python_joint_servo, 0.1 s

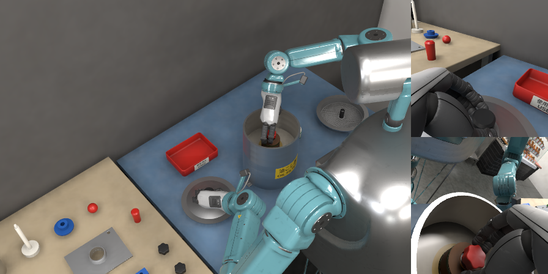R joints 91 17 -92 80 119 -71 -72, 442 4 176, 1 -1 -100, -60 80 -1, 38, tips 15 20 124, 22 73 125, 4 73 125. L joints 6 40 -40 122 -25 -72 134, 456 236 47, 62 -35 -71, -49 -87 0, 23, tips 15 -28 124, 21 -66 125, 4 -65 124. Torso joints 296. Base. Camera -305 686 1283, 58 -34 -74, -57 -82 -6
right.servo_j([1.590, 0.298, -1.604, 1.389, 2.070, -1.236, -1.250])
right.gripper.move(0.038)
right.move_thumb(0.015, 0.020, 0.124)
right.move_index(0.022, 0.073, 0.125)
right.move_middle(0.004, 0.073, 0.125)
left.servo_j([0.104, 0.699, -0.698, 2.125, -0.429, -1.254, 2.337])
left.gripper.move(0.023)
left.move_thumb(0.015, -0.028, 0.124)
left.move_index(0.021, -0.066, 0.125)
left.move_middle(0.004, -0.065, 0.124)
torso.move(0.296)
base.move(0.000, 0.000, 0.000)

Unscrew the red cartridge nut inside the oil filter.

right.servo_j([1.660, 0.432, -1.701, 1.642, 1.918, -0.906, -0.721])
right.move_thumb(0.015, 0.021, 0.124)
left.servo_j([0.105, 0.701, -0.697, 2.134, -0.429, -1.262, 2.333])
left.gripper.move(0.009)
left.move_thumb(0.016, -0.051, 0.116)
left.move_index(0.020, -0.050, 0.119)
left.move_middle(0.004, -0.058, 0.122)
torso.move(0.294)
